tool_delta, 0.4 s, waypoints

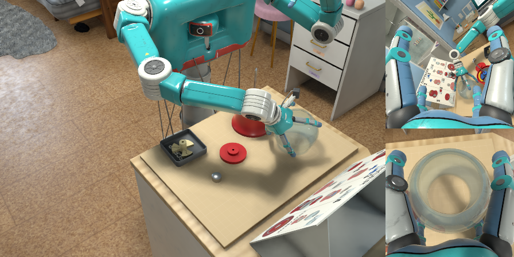R 268 782 834, 60 72 33, -9 48 -87, 126, tips 0 -79 120, 78 0 121, 0 79 120, -79 0 120. L 277 454 1112, -60 7 -79, -80 0 60, 126, tips 0 73 123, 73 0 123, 0 -73 123, -73 0 123. Camera 863, -3 68 73, 100 4 0

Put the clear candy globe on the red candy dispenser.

R500500509500500500500t500500500i500500500m500500500r500500500 L500500500
